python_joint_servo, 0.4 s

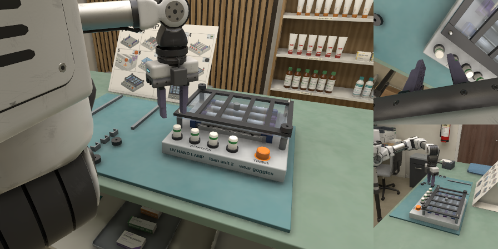R joints -67 101 80 119 76 93 79, 655 48 129, 1 0 -100, 75 -67 1, 42. Torso joints 620. Base. Camera 145 -184 394, 82 32 -48, 36 -93 1
arm.servo_j([-1.177, 1.756, 1.401, 2.070, 1.332, 1.624, 1.383])
arm.gripper.move(0.042)
torso.move(0.620)
base.move(0.000, 0.000, 0.000)

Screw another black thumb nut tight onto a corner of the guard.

arm.servo_j([-1.384, 1.749, 1.424, 2.063, 1.345, 1.613, 1.202])
